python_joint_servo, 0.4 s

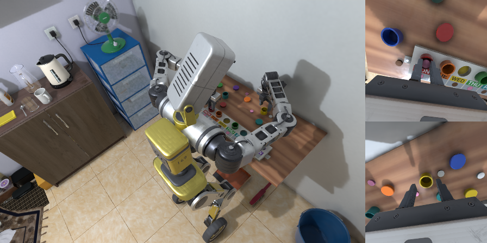R joints 79 7 -82 59 -103 90 -122, 538 -29 57, 0 0 -100, -12 -99 0, 50. L joints 89 56 -104 128 -100 78 -100, 334 194 47, 0 0 -100, 11 -99 0, 19. Torso joints 374. Base. Camera -236 -494 1047, 29 56 -78, 78 -61 -15
right.servo_j([1.370, 0.131, -1.428, 1.036, -1.799, 1.569, -2.127])
right.gripper.move(0.050)
left.servo_j([1.545, 0.974, -1.820, 2.231, -1.752, 1.367, -1.751])
left.gripper.move(0.019)
torso.move(0.374)
base.move(0.000, 0.000, 0.000)

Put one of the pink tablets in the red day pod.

right.servo_j([1.338, 0.125, -1.445, 1.017, -1.817, 1.529, -2.136])
left.gripper.move(0.034)
